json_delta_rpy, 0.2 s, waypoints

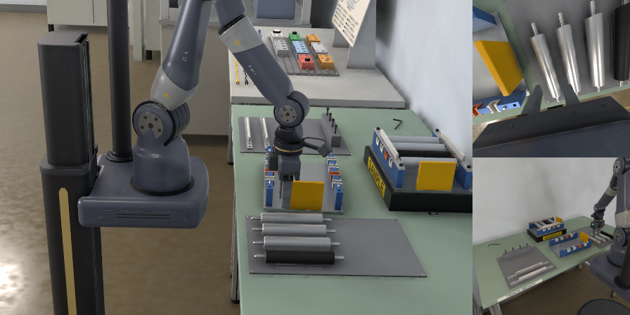R 358 -112 71, 0 0 -100, 0 -100 0, 39. Base. Camera 181 -1448 756, 4 92 -40, 100 -3 4

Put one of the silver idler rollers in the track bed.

{"arm": {"position": {"x": 0.1, "y": 0.2, "z": -2.2}}, "base": {"forward": 0.1, "left": -0.1, "turn_left": 0.0}}
